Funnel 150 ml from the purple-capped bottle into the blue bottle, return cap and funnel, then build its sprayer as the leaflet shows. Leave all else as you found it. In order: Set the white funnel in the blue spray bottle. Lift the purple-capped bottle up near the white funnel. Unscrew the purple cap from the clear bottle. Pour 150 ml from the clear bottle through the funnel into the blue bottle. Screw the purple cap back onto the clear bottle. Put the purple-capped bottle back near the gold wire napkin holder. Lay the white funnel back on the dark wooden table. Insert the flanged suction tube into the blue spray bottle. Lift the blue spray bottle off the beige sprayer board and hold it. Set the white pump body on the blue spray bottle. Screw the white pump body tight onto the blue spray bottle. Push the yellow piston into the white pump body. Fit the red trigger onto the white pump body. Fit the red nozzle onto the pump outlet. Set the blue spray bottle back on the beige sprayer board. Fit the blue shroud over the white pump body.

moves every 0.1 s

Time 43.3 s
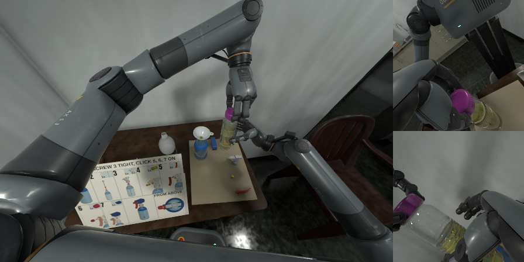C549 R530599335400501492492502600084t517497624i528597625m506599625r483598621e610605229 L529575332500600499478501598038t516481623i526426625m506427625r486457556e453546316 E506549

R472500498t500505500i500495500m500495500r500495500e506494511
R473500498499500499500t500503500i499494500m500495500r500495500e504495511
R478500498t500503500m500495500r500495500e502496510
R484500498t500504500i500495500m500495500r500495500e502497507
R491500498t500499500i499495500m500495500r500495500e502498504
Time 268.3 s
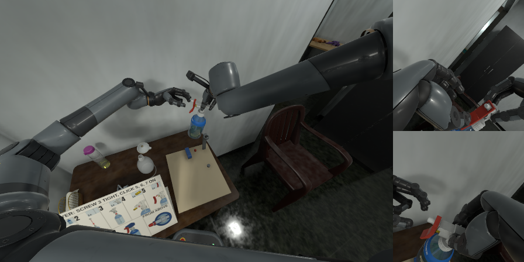C549 R507590361467594513540502592011t517532623i525560625m506561624r487553621e582506285 L486593371590521461461500408034t516478623i526428625m506428625r487460566e394577288 E506549

R498521503500514499500e480505514
R499515501500510499500
R500507500
R501501499501502500500
hold
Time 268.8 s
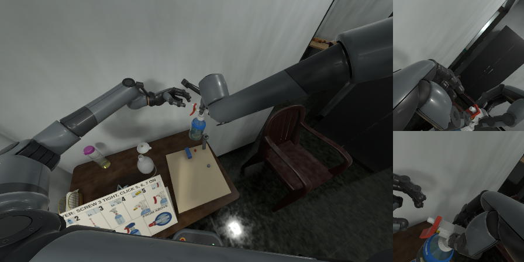C549 R507596362470594517551501586011t517532623i525560625m506561624r487553621e576508290 L486593371590521461461500408034t516478623i526428625m506428625r487460566e394577288 E506549

hold
hold
hold
hold
hold
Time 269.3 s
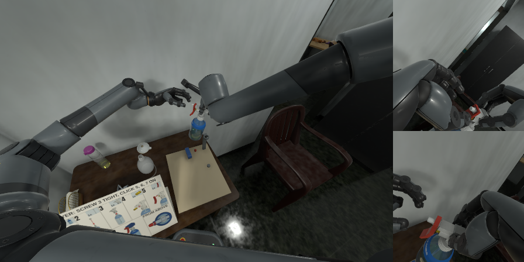C549 R507596362470594517551501586011t517532623i525560625m506561624r487553621e576508290 L487593371590521461461500408034t516478623i526428625m506428625r487460566e394577288 E506549

hold
L503500498
L506501496500500499500
L508502494
L510503493500500499500
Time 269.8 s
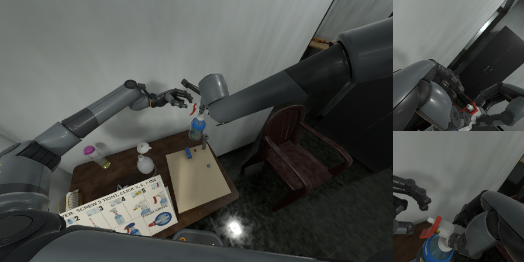C549 R507596362470594517551501586011t517532623i525560625m506561624r487553621e576508290 L489593370590520461461500408034t516478623i526428625m506428625r487460566e394578288 E506549

L512503493
L512503493500501499500
L512502494e501500502
L512502494e500497502
L509501496e500499500
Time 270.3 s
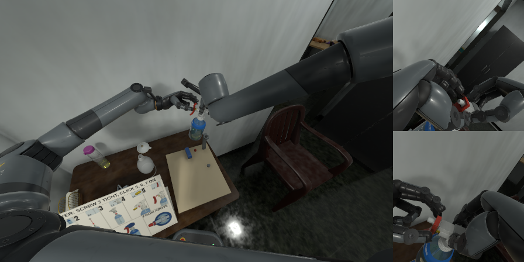C549 R507595362470594517551501586011t517532623i525560625m506561624r487553621e576508290 L495594367590519460460500408034t516478623i526428625m506428625r487460566e395578288 E506549

L506502497
hold
L501500499
hold
hold
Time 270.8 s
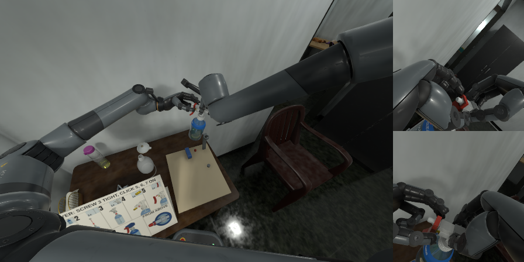C549 R507596362470594517551501586011t517532623i525560625m506561624r487553621e576508290 L497595366590519460460500408034t516478623i526428625m506428625r487460566e395579288 E506549

Lt500498500i500501500m500502500
Lt500495500i500505500m500505500
Lm500505500
L500500499t500496500i500505500m500506500
Lt500497500i500505500m500506500
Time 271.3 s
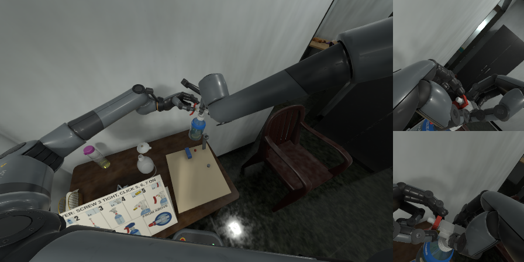C549 R507596362470594517551501586011t517532623i525560625m506561624r487553621e576508290 L497595366590519460460500408023t517473623i525433625m506434625r487460566e395579288 E506549

Lt500497500i500505500m500506500
Lt500497500i500505500m500506500
Lt500497500i500505500m500506500
Lt500496500i500505500m500506500
Lt501497499i500502499m500502498
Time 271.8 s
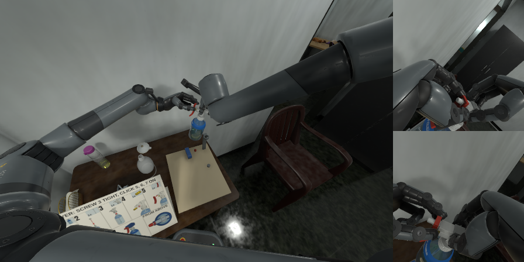C549 R507596362470594517551501586011t517532623i525560625m506561624r487553621e576508290 L497595366590519461460500408015t516471624i525439625m506441626r487460566e395579288 E506549

Lt502485496i500506498m500507496r500500498
Lt503474490i499511495m500511493r500500497
Lt503470488i499514494m500514493
Rt504529488 Li499516494m500515493r500500497
Lr500500497
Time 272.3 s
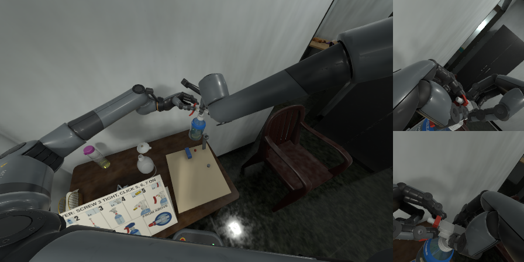C549 R507596362470594517551501586011t517532623i525560625m506561624r487553621e576508290 L497595366590519460460500408012t516468623i525439624m506441624r487460563e395579288 E506549

Li499515495
Lr500500497
hold
L501500499
L503500498r500499498
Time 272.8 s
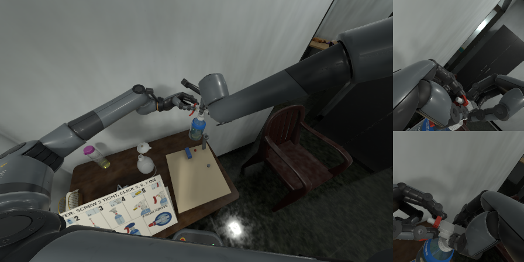C549 R507596362470594517551501586011t517532623i525560625m506561624r487553621e576508290 L497595366590519461460500408012t516468623i525439624m506441625r487460559e395579288 E506549

L506501497
L508501496
L509501496r500499499
L509501495
L509501495
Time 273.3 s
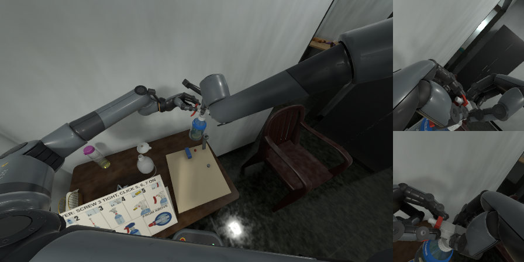C549 R508596362471594517552501586012t516532623i525560625m506562624r487554621e576508290 L499595365590519461460500408011t516469623i525440624m506441624r487458557e395579288 E506549

L509502494r500499499
L509502494
L510502494
hold
Rt505529487i499482493m500490496r500498499
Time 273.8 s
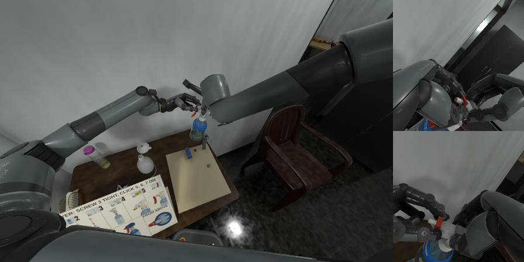C549 R508596362471594517552501585012t515533623i525560625m506562624r487554621e577508290 L500596365590520462461501408011t516469623i525440624m506442624r486457556e395579289 E506549

hold
hold
Rm500489496r500496498
hold
L506500495
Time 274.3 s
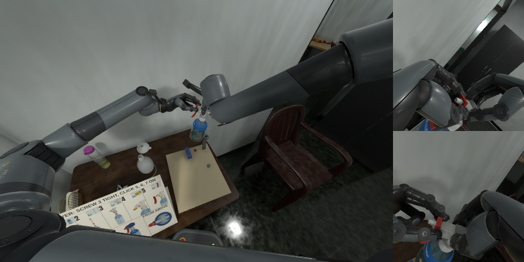C549 R508596362471594517552501585012t514533623i525560625m506563625r487555621e577508290 L500596365590520461461500408011t516469623i525441624m506442623r486457556e395579289 E506549

L504499496
L501499497
L497499499
L495498501
L493498502
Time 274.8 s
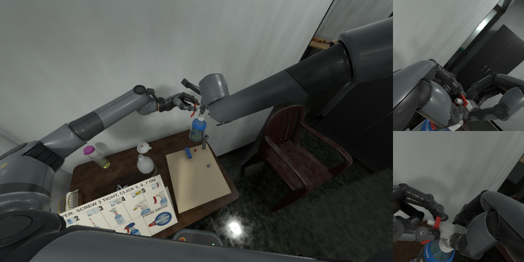C549 R507596362470594517551501586011t515533623i525560625m506563625r487553620e576508290 L497595366590519461460500408011t516469623i525441624m506441624r486457556e395579288 E506549

L493498503
L493498503
hold
hold
hold
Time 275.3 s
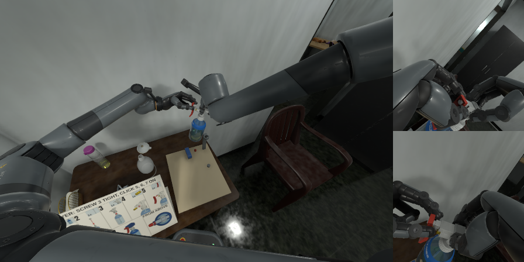C549 R507596362470594517551501586011t516533623i525560625m506563625r487553620e576508290 L495595367590519461460500408011t516469623i525441624m506441624r486457556e395579288 E506549

hold
hold
hold
L502500499
L504500498
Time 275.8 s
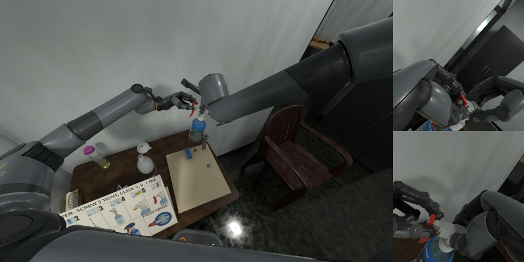C549 R507596362470594517551501586011t516533623i525560625m506563625r487553620e576508290 L496595366590519461460500408011t516469623i525441624m506441624r486457556e395579288 E506549

L507501496
L509502495
L511502494
L512502494e502499503
Rt506527489i498481492m500487495r500497499 L512502494e501497503
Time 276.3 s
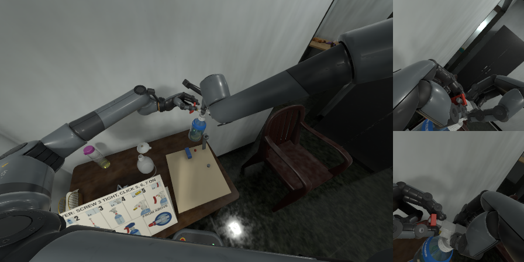C549 R508596362471594517552501585011t515534623i525561625m506563625r487553620e577508290 L498595366590519461461501408004t515465622i524443623m506446622r486457556e395579288 E506549

L511503493t505473489i499513495m500511495
L512503492
Rt505528488i498481492m500489496 L513503491
L514502490
L514502490499502500500
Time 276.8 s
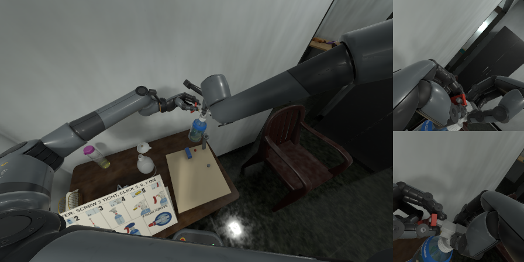C549 R509597362471594517553501585011t515534623i525561625m506563625r487554621e577508290 L500595366591520463462501408003t514465622i524444623m506447622r486457556e395579289 E506549

hold
hold
hold
L510502492
L507501493
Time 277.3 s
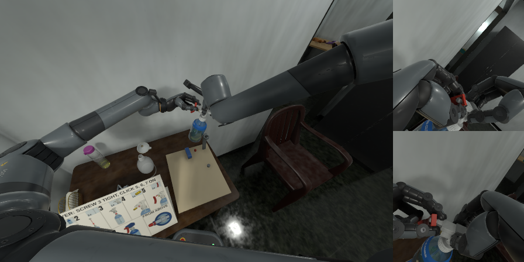C549 R509597362471594517553501585011t515534623i525561625m506563625r487554621e577508290 L499595366591519463462501408003t514465622i524444623m506447622r486457556e395579289 E506549

L503500495
L499500497
L496499498
L494499500
L494499501
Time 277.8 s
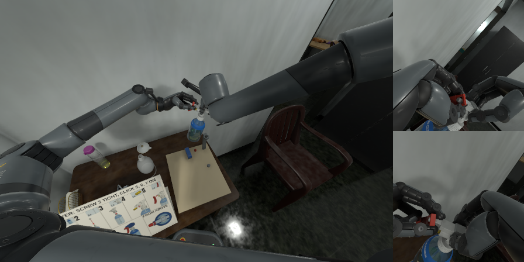C549 R507595362470594517551501586011t516534623i525561625m506562625r487552620e576508290 L496595366590519461461501408002t513464622i524443624m506446623r486457556e395579288 E506549

L495499501
Rr500501500 L497499501
hold
R502500500
Rt503528488r500499500
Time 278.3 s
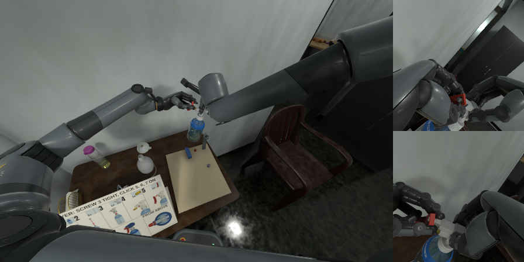C549 R506595362470594517551501586011t517533623i525561625m506562625r487553620e576508290 L496595366590519461460500408002t513463622i524443624m506446623r486457556e395579288 E506549

Lt505482493i499511496m500509495
Lt502494498i500504499m500503499
Rt502528488r500501500 Lt500501500i500499500m500499500
Lt500502500m500498500
Lt500502500i500498500m500497500
